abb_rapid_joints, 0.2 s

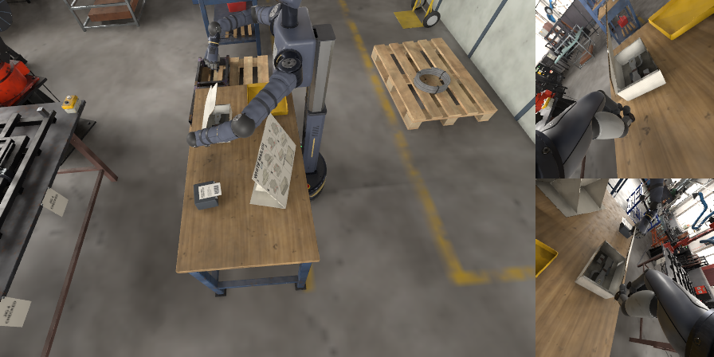R joints 45 61 -47 114 89 -63 -44, 476 -206 260, 19 -1 -98, 16 99 2, 0, tips 35 65 102, 20 42 63, 5 40 64, -10 38 59, -22 38 55. L joints 84 53 -117 78 -42 45 96, 534 280 137, 0 0 -100, -17 98 0, 0, tips 34 -65 102, 20 -42 63, 5 -41 64, -10 -37 59, -22 -38 54. Torso joints 822. Base. Camera 185 1219 1280, 2 -53 -85, -100 6 -6
T_ROB_R: MoveAbsJ [44.7,61.0,-47.2,113.7,88.8,-63.2,-43.9], vmax, fine, tool0;
T_ROB_R: g_MoveTo 0.0;
T_ROB_R: Set_thumb [34.5,64.9,101.7];
T_ROB_R: Set_index [20.3,42.3,63.2];
T_ROB_R: Set_middle [5.0,40.0,64.3];
T_ROB_R: Set_ring [-10.1,37.7,59.0];
T_ROB_R: Set_little [-21.8,37.7,54.7];
T_ROB_L: MoveAbsJ [84.1,53.0,-116.6,77.6,-42.2,44.9,96.0], vmax, fine, tool0;
T_ROB_L: g_MoveTo 0.0;
T_ROB_L: Set_thumb [34.5,-64.8,102.3];
T_ROB_L: Set_index [20.4,-42.5,63.0];
T_ROB_L: Set_middle [5.2,-40.6,64.0];
T_ROB_L: Set_ring [-9.6,-37.3,59.2];
T_ROB_L: Set_little [-21.6,-37.9,54.3];
Set_torso [822.1];
Set_base [0.0,0.0,0.0];

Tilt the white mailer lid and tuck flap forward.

T_ROB_R: MoveAbsJ [47.0,57.2,-48.7,121.1,81.0,-63.7,-37.1], vmax, fine, tool0;
T_ROB_R: Set_thumb [34.2,65.5,101.6];
T_ROB_R: Set_ring [-10.2,37.8,58.9];
T_ROB_R: Set_little [-21.3,37.3,54.5];
T_ROB_L: MoveAbsJ [84.1,53.0,-116.6,77.5,-42.1,45.0,95.9], vmax, fine, tool0;
T_ROB_L: Set_thumb [33.8,-64.7,102.3];
T_ROB_L: Set_index [20.4,-42.4,63.0];
T_ROB_L: Set_middle [5.2,-40.6,63.9];
T_ROB_L: Set_ring [-9.7,-37.3,59.1];
T_ROB_L: Set_little [-21.4,-37.4,55.1];
